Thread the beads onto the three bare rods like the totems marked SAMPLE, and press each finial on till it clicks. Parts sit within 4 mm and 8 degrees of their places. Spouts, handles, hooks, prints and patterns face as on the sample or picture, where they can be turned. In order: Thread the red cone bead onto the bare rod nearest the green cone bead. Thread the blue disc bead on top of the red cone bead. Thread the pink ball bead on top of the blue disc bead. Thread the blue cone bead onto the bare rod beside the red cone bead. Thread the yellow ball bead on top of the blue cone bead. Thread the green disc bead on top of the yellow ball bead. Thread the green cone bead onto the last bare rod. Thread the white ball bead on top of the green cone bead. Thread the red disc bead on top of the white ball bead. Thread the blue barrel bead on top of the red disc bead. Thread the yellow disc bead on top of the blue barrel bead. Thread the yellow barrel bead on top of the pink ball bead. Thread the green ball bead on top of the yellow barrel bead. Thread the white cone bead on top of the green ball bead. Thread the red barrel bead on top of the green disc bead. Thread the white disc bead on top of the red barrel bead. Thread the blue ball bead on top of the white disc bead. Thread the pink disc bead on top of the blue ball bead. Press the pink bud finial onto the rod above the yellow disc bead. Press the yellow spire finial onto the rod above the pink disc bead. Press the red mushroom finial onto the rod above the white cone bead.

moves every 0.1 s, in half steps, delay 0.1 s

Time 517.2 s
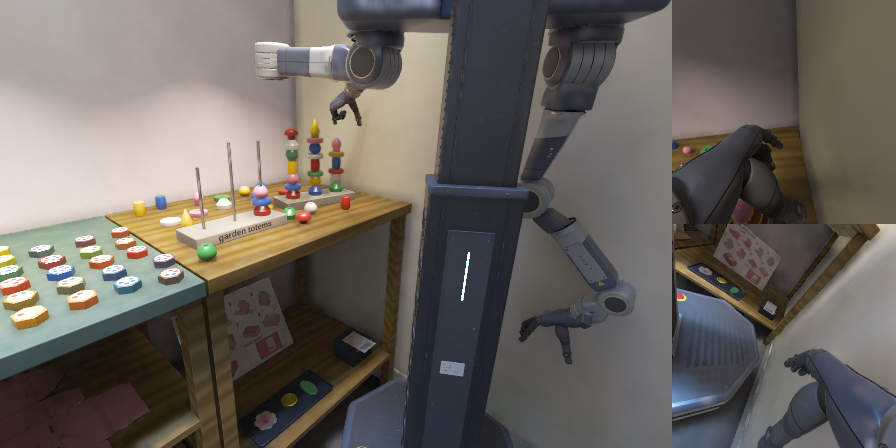C518 R643657449500600500438500578096t515488623i521606624m504606625r487607622l472604602e619552459 L506517583522587544589501454058t515503624i515404625m506457574r490460566l479461559e455473505

L416548516502498499500e473528450
L405544515502496499500e475530444
L402542514e480526448
L400540511502498501500e485524452
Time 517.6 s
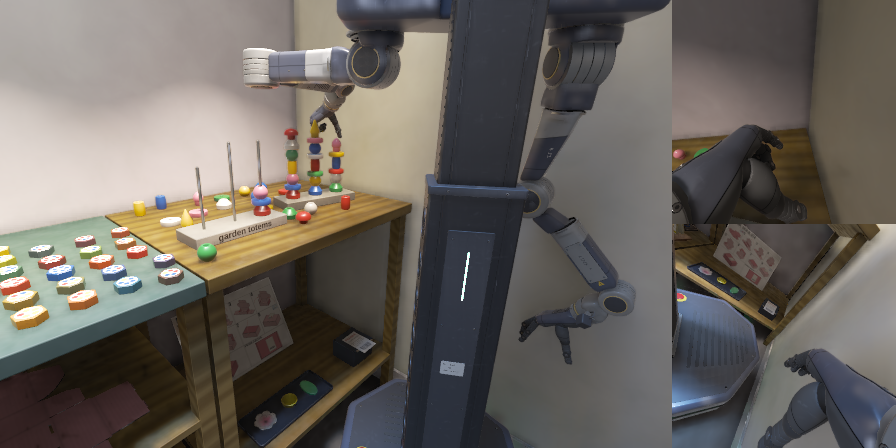C518 R643657449500600500438500578096t515488623i521606624m504606625r487607622l472604602e619552459 L487528588522586545590500455058t515503624i515404625m506457574r490460566l479461559e449479494

L400536511502496501500e488518459
L401536509e492516466
L403536510502498499500e493520467
L401538508502498499500e497520476
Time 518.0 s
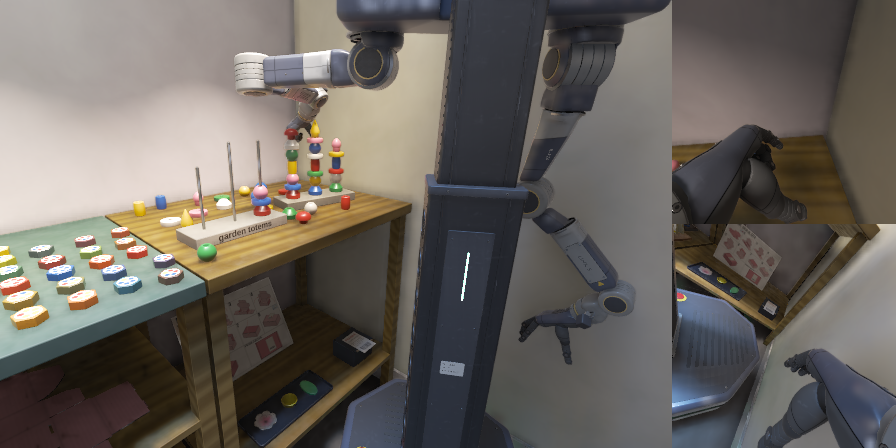C518 R643657449500600500438500578096t515488623i521606624m504606625r487607622l472604602e619553459 L464537591522586546590500457058t515503624i515404625m506457574r490460566l479461559e446484485

L402540506502496501500e498516485
L404546506502496501500e502524494
L408550507e504528501
L415560503500498500500e506530508
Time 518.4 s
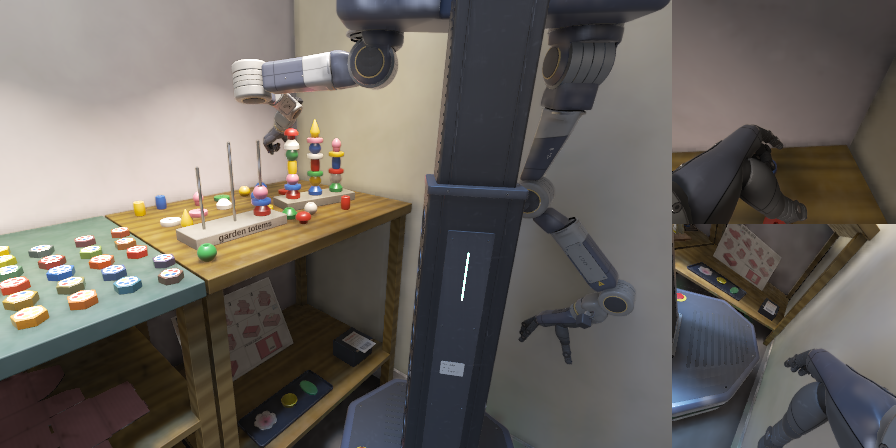C518 R643656449500600500438500578096t515488623i521606624m504606625r487607622l472604602e619552459 L443547593521585548591500459058t515503624i515404625m506457574r490460566l479461559e446488481

L425568500502496499500e508532509
L437574500e511540518
L451576497e514538517
L466562496e513534521
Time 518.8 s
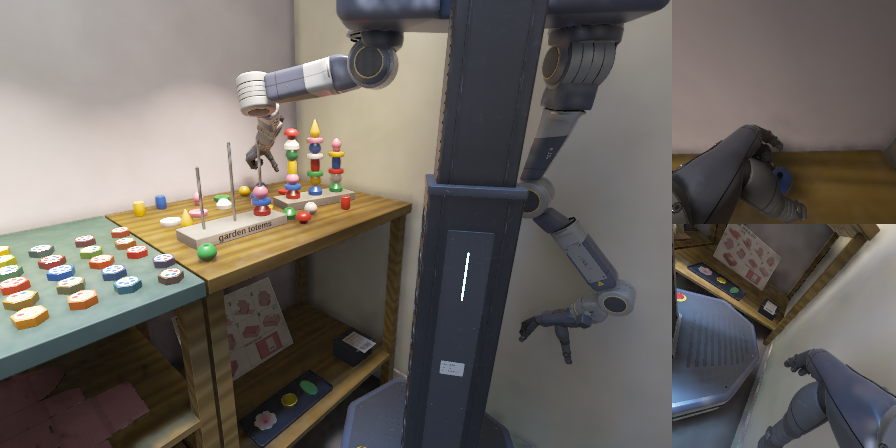C518 R643656449500600500438500578096t515488623i521606624m504606625r487607622l472604602e619552459 L427563594521585549592500460058t515503624i515404625m506457574r490460566l479461559e448495483

L480542496e510524516
L493520496e504508507
Le501502504
hold
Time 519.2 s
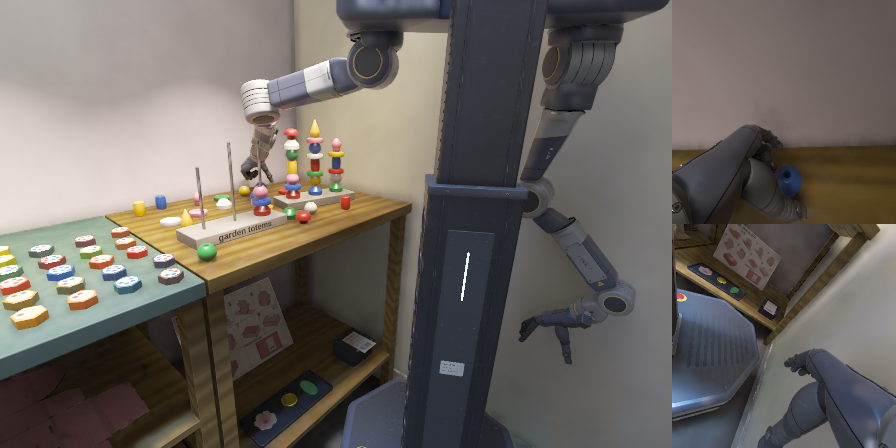C518 R643657449500600500438500578096t515488623i521606624m504606625r487607622l472604602e619552459 L423571594521585549592500460058t515503624i515404625m506457574r490460566l479461559e450500486

hold
L501498498
hold
L502508499t501492500i500509500
L501528496t501488500i500513500
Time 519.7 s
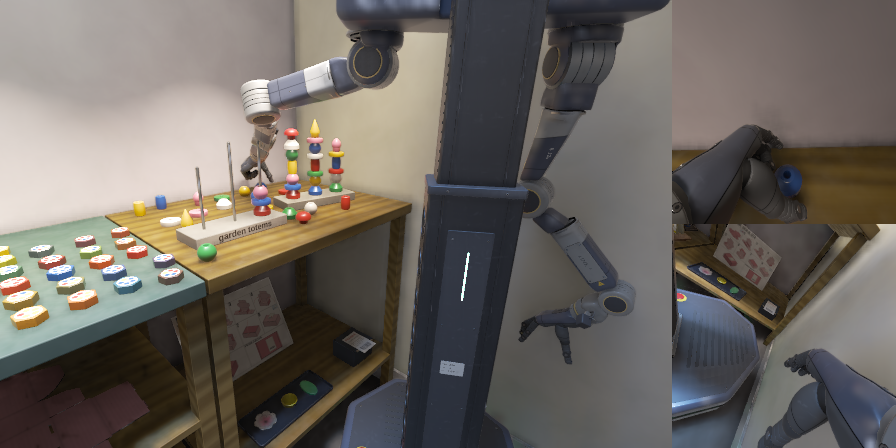C518 R643656449500600500438500578096t515488623i521606624m504606625r487607622l472604602e619552459 L422571594521585549592500460057t515502624i515404625m506457574r490460566l479461559e450500486

L501538496t500489500i500512500
L501532498t500489500i500512500
L501520498t500489500i500512500
L501510498t500490500i500510500
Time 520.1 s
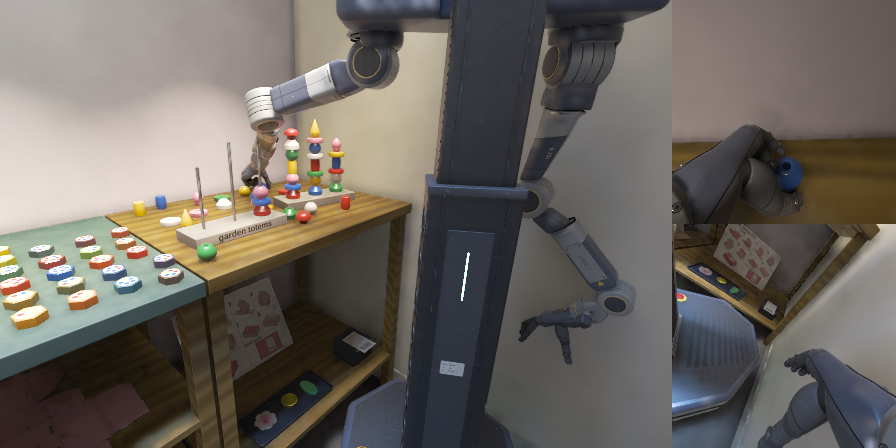C518 R643656449500600500438500578096t515488623i521606624m504606625r487607622l472604602e619552459 L422578594521585549592500460035t515488625i515420625m506457574r490460566l479461559e452504487

Lt500491500i500499500
Lt500497499i501505499r500500499
Lt500492499i501512498m500500497r500500497l501499498
L501500498t500488497i502520496
Lt500487498i501517497m500500497r500500497l501500497
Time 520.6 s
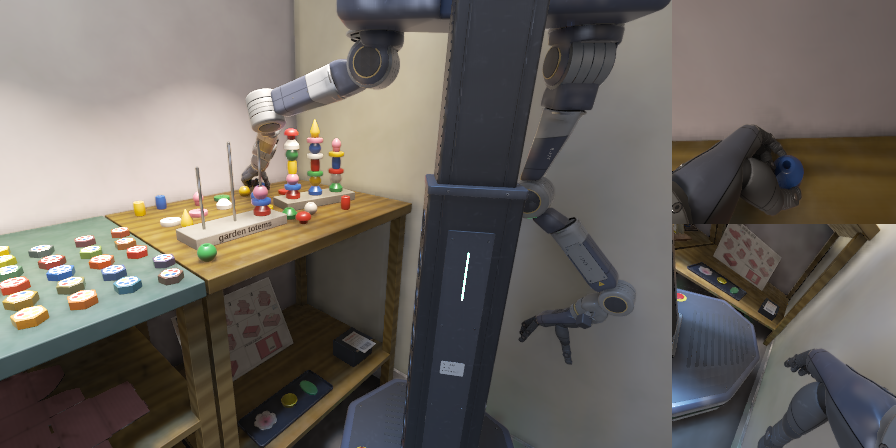C518 R643657449500600500438500578096t515488623i521606624m504606625r487607622l472604602e619552459 L422579594521585549592500460029t516484624i516424625m506457573r490460565l479461559e452505488

Lt500483497i502519496m500500497r500500497l500500498
Lt500482497m500500497r500500497l500500498
R501498498 L501496498m500500497r500500497l500500498
R501488498e500488500 L501488498t500483497m500500497r500500497l501499498e499486504
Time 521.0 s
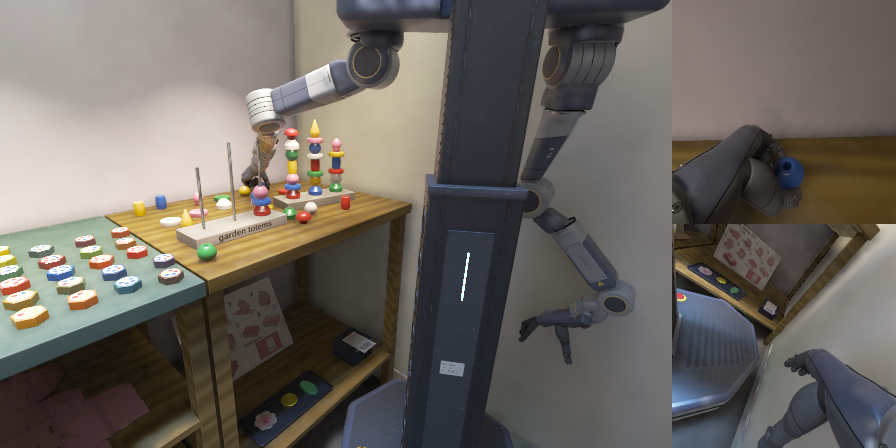C518 R643656449500600500438500578096t515488623i521606624m504606625r487607622l472604602e619552459 L423579593521585549592500460028t516484624i515426625m507457569r490460561l479460555e452505488

R500476500e501474498 L501474498e501472504
R501464498e499462498 L501458498t501482497m500500497r500499497l500499498e501462502
R501456498e500458506 L503450497e498456499
R501446498e502456520 L503442497e497452497
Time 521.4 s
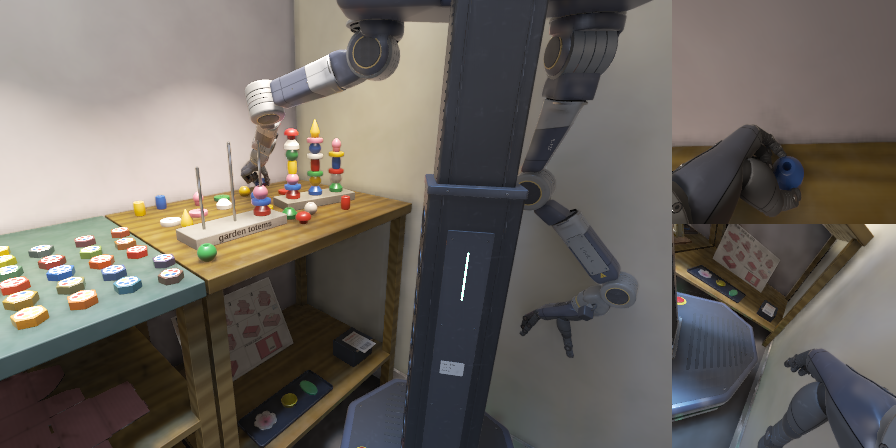C518 R643650449500600500438500578096t515488623i521606624m504606625r487607622l472604602e619547459 L422573594521585549592500460028t515484624i515426625m507456565r490460558l479459553e452500488

R500450500e502456515 L501448498m500499498r499499499l500499499e498456499
R500458500e499458502 L501456498e501458502
R501462498e499460496 L502458499e501460502
R503460497e501460498 L503456497m500499499r500498499l500500499e499460502
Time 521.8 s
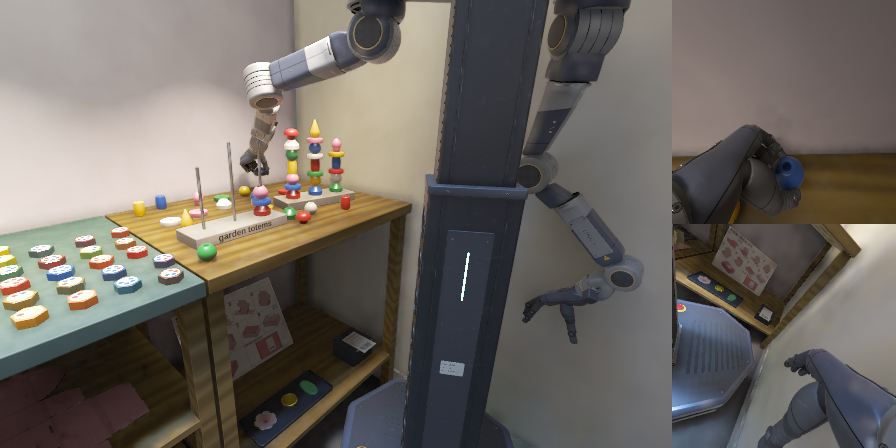C518 R642639449500600500438500578096t515488623i521606624m504606625r487607622l472604602e619538461 L422563594521585549592500460029t515484624i515426625m507456563r490459557l478458552e452490487

R502460499e501460502 L503456497e499460502
R501460498e501460502 L501456496e499460502
R501460498e500460500 L502458499e501460502
R501462498e499460498 L502458499e501460502
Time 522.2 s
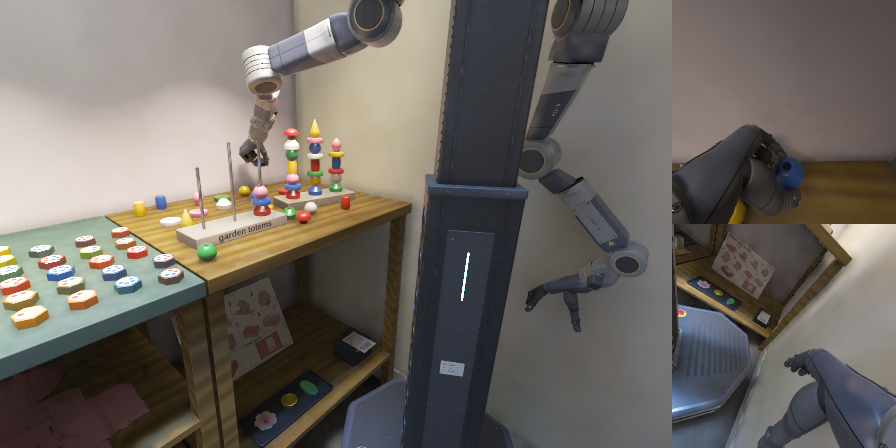C518 R643631449500600500438500578096t515488623i521606624m504606625r487607622l472604602e619529461 L422554593521585549592500460029t515484624i515426625m507455562r490457556l478459551e452481487

R501462498e501460498 L502458499e501460502
R502460499e500458500 L501456496e502460501
R502460501e500458500 L501456496e501460502
R501462498e499460496 L501460496e501460502
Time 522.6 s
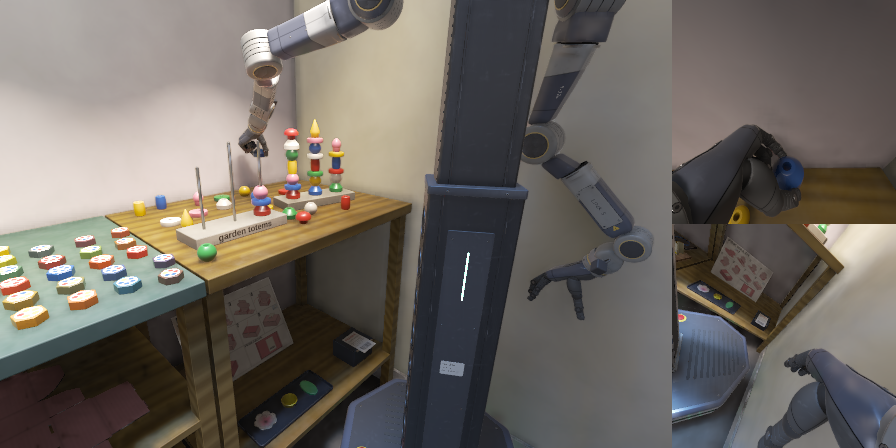C518 R643622449500600500438500578096t515488623i521606624m504606625r487607622l472604602e619520461 L422545594521585549592500460029t515484624i515426625m506455562r490457556l478459551e452472487

R501470498e499462483 L502468499e505464506
R501484498e498474485 L502480499e505478506
Le501492502
hold
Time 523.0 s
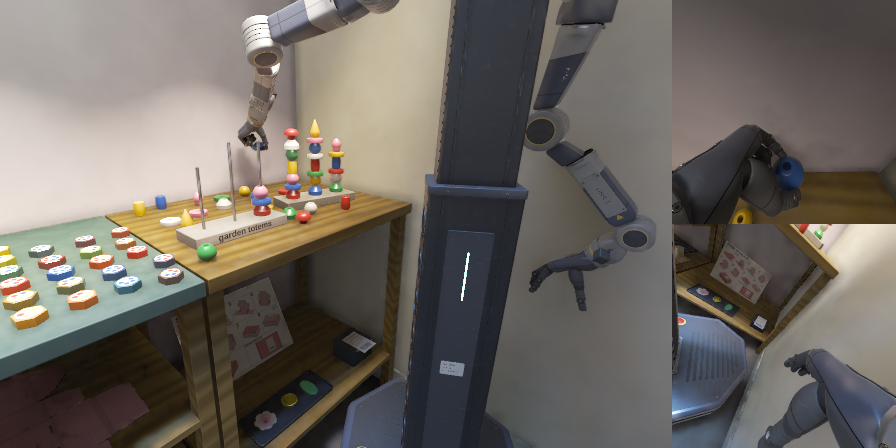C518 R642616449500600500438500578096t515488623i521606624m504606625r487607622l472604602e619512458 L422540594521585549592500460029t515484624i515426625m506455562r490457556l478459551e452465488

hold
hold
hold
hold
Le507524492
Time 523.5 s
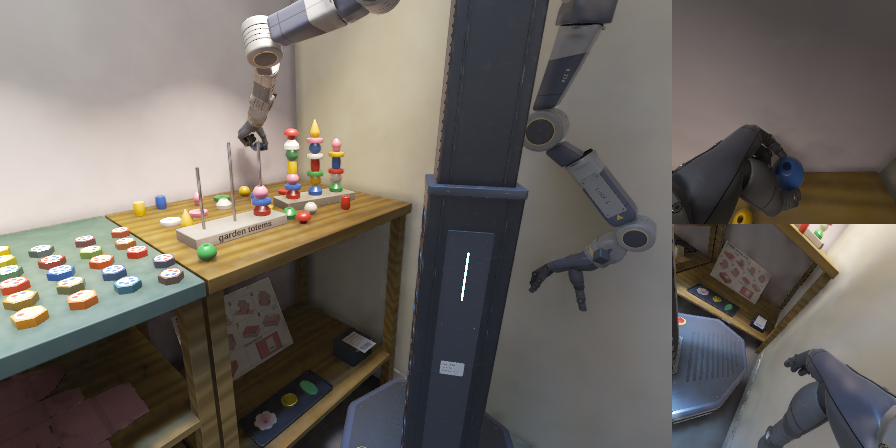C518 R642616449500600500438500578096t515488623i521606624m504606625r487607622l472604602e619512459 L422540594521585549592500460029t515484624i515426625m507455562r490457556l478459551e452465488

L503496497e515544486
Le519548487
Le521546492
R502500499 Le523544494
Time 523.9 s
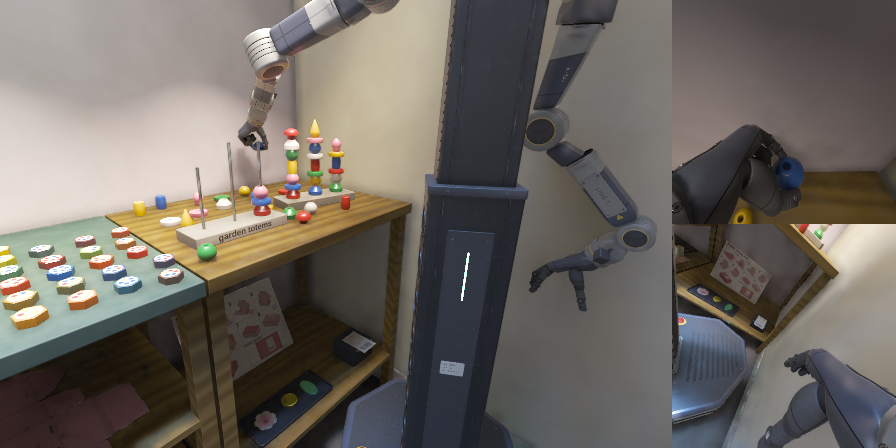C518 R642616449500600500438500578096t515488623i521606624m504606625r487607622l472604602e619512458 L423539594521585549592500460029t515484624i515426625m507455562r490457556l478459551e455472485

Le524542497
Le527542500
Le530540503
Le529536507
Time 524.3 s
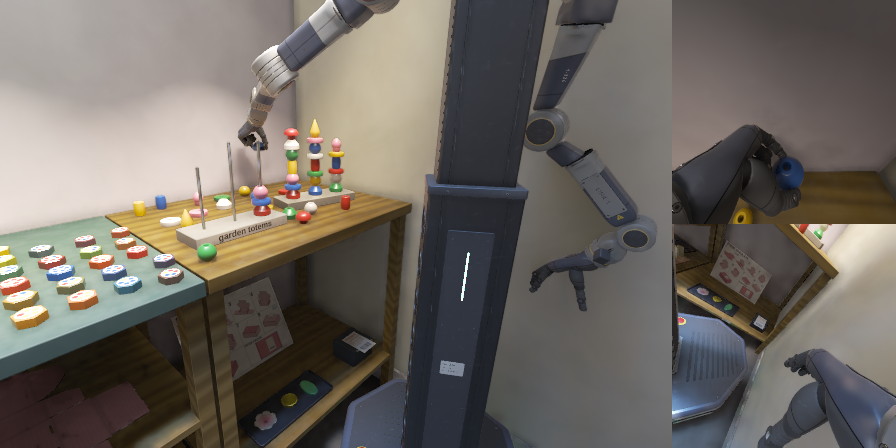C518 R643616449500600500438500578096t515488623i521606624m504606625r487607622l472604602e619512458 L422539594521585549592500460029t515484624i515426625m506455562r490457556l478459551e460481484

L501496498499498502500e531534507
L501496498e533532510
Le532528512
Le531526514
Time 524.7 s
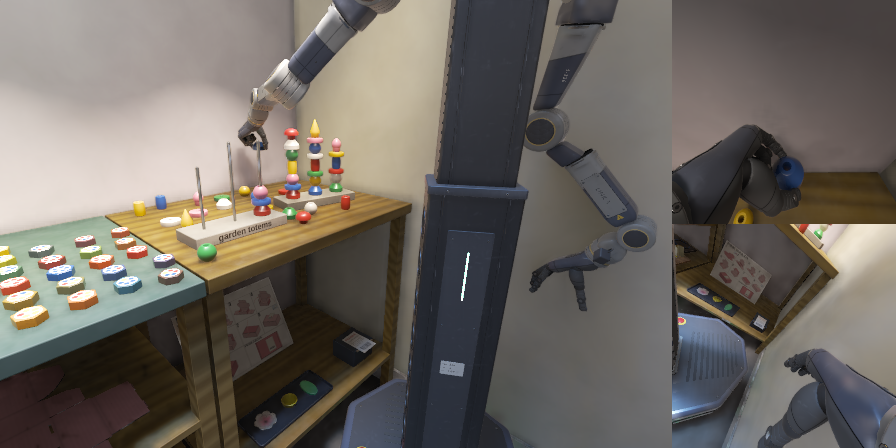C518 R643616449500600500438500578096t515488623i521606624m504606625r487607622l472604602e619512459 L422539594520585548592500461029t515484624i515426625m507455562r490457556l478459551e467489486

Le533524516
Lt502482497i501517496e532520518
Le532518518
Le532516520
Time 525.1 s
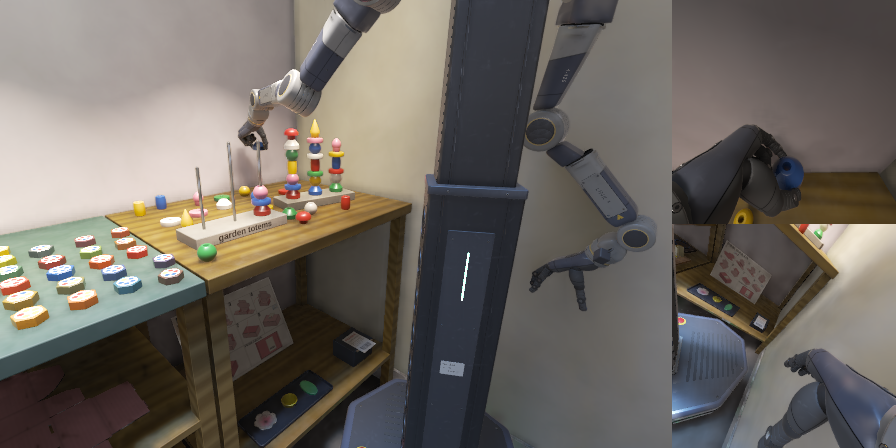C518 R643616449500600500438500578096t515488623i521606624m504606625r487607622l472604602e619512459 L422539594520585549592500461029t515484624i515426625m507455562r490457556l478459551e474494489

Le524510516
hold
hold
hold
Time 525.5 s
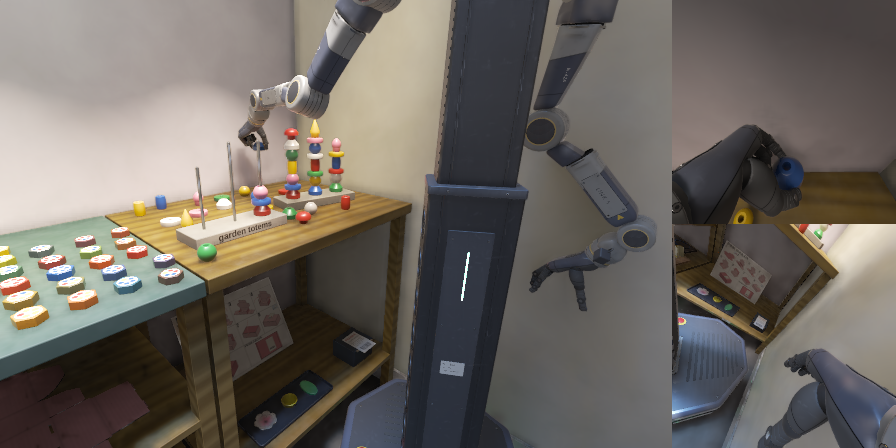C518 R643616449500600500438500578096t515488623i521606624m504606625r487607622l472604602e619512458 L422539594520585548592500461029t516485624i514426625m506455562r490457556l478459551e479496492

L504490480
L510482461
L515476436
L517470415
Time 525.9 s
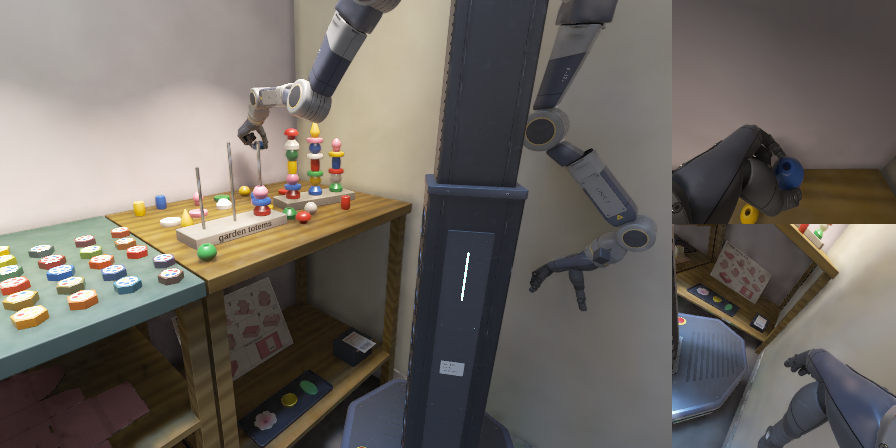C518 R643616449500600500438500578096t515488623i521606624m504606625r487607622l472604602e619512458 L424537588520585549592500461029t516485624i514426625m507455562r490457556l478459551e480499488

L518468401
L519468397498500499500t500482497i503517497
L518470395
L516472394500498500500
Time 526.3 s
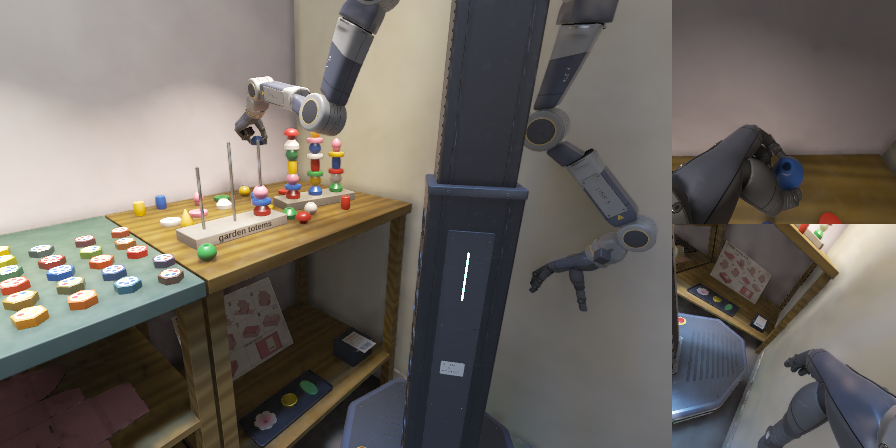C518 R643616449500600500438500578096t515488623i521606624m504606625r487607622l472604602e619512458 L427531567520585548592501462029t516484624i514426625m507455562r490457556l478459551e490507476

L516474394500494500500
L516474394500488500500
L514474391501484498500
L512474391501482498500
